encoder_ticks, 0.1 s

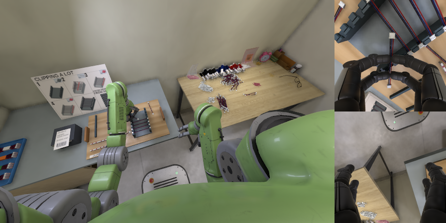R joints 5 -64 69 117 110 158 32, 282 -219 112, 9 -3 -100, 29 96 0, 126, tips 18 -79 144, 18 78 144, -18 78 144, -18 -78 144. L joints -10 -1 53 62 119 149 90, 520 123 60, 0 0 -100, -79 62 0, 0, tips 18 9 130, 18 -7 130, -18 -8 130, -18 8 131. Torso joints 682. Base. Camera 99 -18 715, 51 -14 -85, -25 -97 0
2101,1317,2837,3379,3295,3849,2416,126,18,-79,144,18,78,144,-18,78,144,-18,-78,144,1939,2034,2650,2751,3399,3746,3073,0,18,9,130,18,-7,130,-18,-8,130,-18,8,131,682,0,0,2048

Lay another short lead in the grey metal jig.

2101,1317,2837,3379,3296,3849,2416,126,18,-79,144,18,79,144,-18,79,144,-18,-79,144,1915,2037,2627,2779,3380,3768,3183,1,18,7,129,18,-2,128,-18,-3,128,-18,3,128,682,0,0,2048
